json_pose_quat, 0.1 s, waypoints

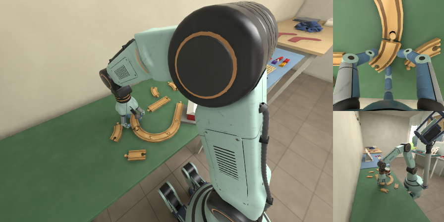R 465 88 31, 1 0 -100, 43 90 0, 47, tips 0 -34 146, 26 15 146, -27 15 146. Base. Camera 84 163 504, 52 -40 -76, -61 -79 0
{"arm": {"position": [0.465, 0.088, 0.031], "rotation": [0.003, 0.220, 0.975, -0.001], "gripper": 0.047, "thumb": [0.000, -0.034, 0.146], "index": [0.026, 0.015, 0.146], "middle": [-0.027, 0.015, 0.146]}, "base": [0.000, 0.000, 0.000]}

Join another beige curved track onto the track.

{"arm": {"position": [0.464, 0.089, 0.020], "rotation": [0.003, 0.223, 0.975, -0.001], "gripper": 0.033, "thumb": [0.000, -0.030, 0.145], "index": [0.023, 0.010, 0.145], "middle": [-0.027, 0.013, 0.146]}}
